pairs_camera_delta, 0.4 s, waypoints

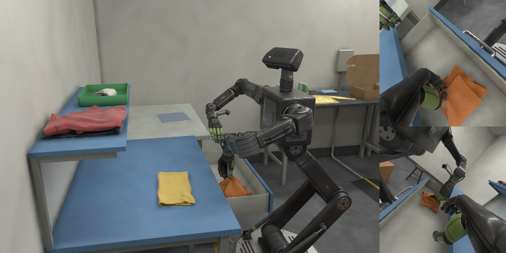R 171 84 1939, 7 100 -3, 12 -4 -99, 56, tips 15 11 124, 21 83 125, 4 83 125, -13 83 121, -28 86 109. L 209 261 1713, 6 100 -3, 13 -3 -99, 0, tips 15 -43 122, 21 -57 125, 4 -57 124, -13 -54 122, -28 -56 110. Base. Camera 1574, -1 -95 -31

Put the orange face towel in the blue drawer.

R: position x=+0 y=+0 z=+0 grip=+1 thumb thumb_x=+0 thumb_y=+0 thumb_z=+0 index index_x=+0 index_y=+0 index_z=+0 middle middle_x=+0 middle_y=+0 middle_z=+0 ring ring_x=+0 ring_y=+0 ring_z=+0 little little_x=+0 little_y=-1 little_z=+0 | L: position x=-7 y=-18 z=+38 thumb thumb_x=+2 thumb_y=-7 thumb_z=-2 index index_x=-1 index_y=+7 index_z=-2 middle middle_x=+0 middle_y=+1 middle_z=-1 ring ring_x=+0 ring_y=-1 ring_z=+0 little little_x=+0 little_y=+0 little_z=+0 | base forward=+0 left=+0 turn_left=+0.0
